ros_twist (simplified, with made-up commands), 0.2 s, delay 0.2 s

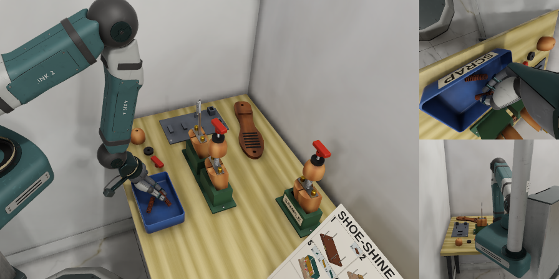R 350 -226 800, 10 -76 -64, 57 57 -59, 7, tips 16 34 124, 21 56 125, 4 58 125. Base. Camera -188 -633 1687, 65 31 -69, 46 -89 4

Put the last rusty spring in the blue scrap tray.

twist: {linear: {x: 0.000, y: 0.000, z: 0.000}, angular: {x: 0.00, y: 0.00, z: 0.00}}
gripper: {position: 0.000}
thumb: {thumb_x: 0.000, thumb_y: 0.006, thumb_z: -0.001}
index: {index_x: 0.000, index_y: 0.000, index_z: 0.000}
middle: {middle_x: 0.000, middle_y: 0.000, middle_z: 0.000}
cmd_vel: {linear: {x: 0.000, y: 0.000}, angular: {z: 0.00}}
